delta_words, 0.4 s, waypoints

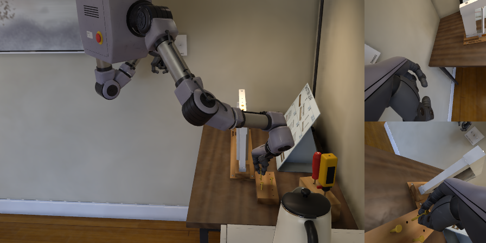R 279 773 1382, 12 98 16, -48 -9 87, 0, tips 15 40 125, 21 53 126, 5 44 65, -12 42 58, -28 40 52. L -130 547 2007, -13 99 -3, -80 -12 -58, 9, tips 15 -29 108, 22 -63 109, 5 -43 74, -11 -40 66, -27 -37 60. Base. Camera 853, -1 37 93, 100 3 0

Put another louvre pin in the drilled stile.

R right 30 up 83 away 138 tipaway 1 ccw 5 tipleft 3t502508498i500493497m500500500r500500500l500500500 L right 0 open 1t500500500i500500500m500500499r500500499l500500499 B500500500
